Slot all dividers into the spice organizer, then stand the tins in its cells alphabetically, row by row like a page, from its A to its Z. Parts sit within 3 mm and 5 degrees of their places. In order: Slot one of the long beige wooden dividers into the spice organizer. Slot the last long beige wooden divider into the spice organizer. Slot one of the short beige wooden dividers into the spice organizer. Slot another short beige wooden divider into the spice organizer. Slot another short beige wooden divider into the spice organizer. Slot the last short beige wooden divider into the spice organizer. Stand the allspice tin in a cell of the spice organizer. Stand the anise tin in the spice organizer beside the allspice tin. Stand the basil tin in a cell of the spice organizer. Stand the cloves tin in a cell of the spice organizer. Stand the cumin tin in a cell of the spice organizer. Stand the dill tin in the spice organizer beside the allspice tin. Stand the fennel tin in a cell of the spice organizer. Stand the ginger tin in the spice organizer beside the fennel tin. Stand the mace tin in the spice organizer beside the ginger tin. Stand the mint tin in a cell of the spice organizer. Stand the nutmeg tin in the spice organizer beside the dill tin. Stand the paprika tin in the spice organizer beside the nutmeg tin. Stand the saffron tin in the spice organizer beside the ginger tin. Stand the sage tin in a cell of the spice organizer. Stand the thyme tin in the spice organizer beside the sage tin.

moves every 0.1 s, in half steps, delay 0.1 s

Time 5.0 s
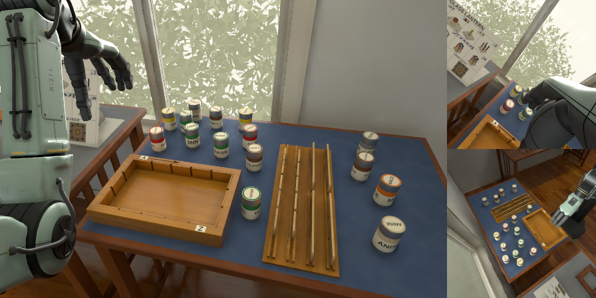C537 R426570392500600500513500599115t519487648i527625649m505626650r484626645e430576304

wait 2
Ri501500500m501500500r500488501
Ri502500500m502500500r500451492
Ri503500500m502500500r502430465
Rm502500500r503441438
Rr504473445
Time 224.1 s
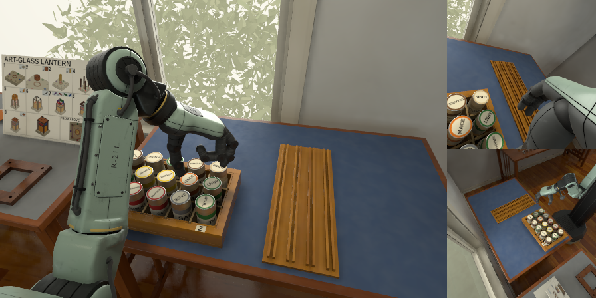C537 R483596364500600497591501540074t519510649i531603650m509603650r486548579e444596288

done
